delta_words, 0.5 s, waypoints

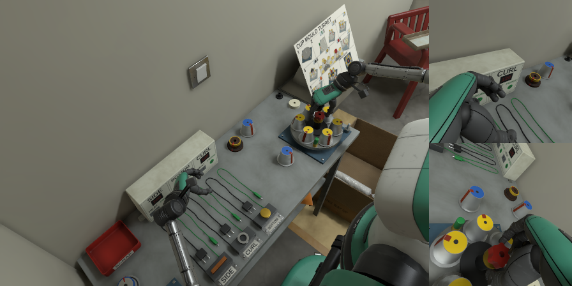R 336 876 808, -1 100 -1, -99 -1 -14, 29, tips 16 17 124, 14 77 125, 6 44 74, -10 41 66, -22 39 59. L -118 837 502, 61 71 35, 50 0 -87, 54, tips 15 -12 125, 24 -81 126, 7 -81 125, -10 -40 66, -22 -39 59. Base. Camera 1000, -8 78 62, 100 10 0

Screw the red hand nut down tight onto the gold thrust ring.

R left 2 up 1 away 1 tipaway 1 ccw 64 tipleft 1 close 5t499505500i500495500m500501499r500500499l500500500 L left 1 down 1 away 1 tipaway 0 close 1t500501500i501500500r500500500l500500499 B500500500
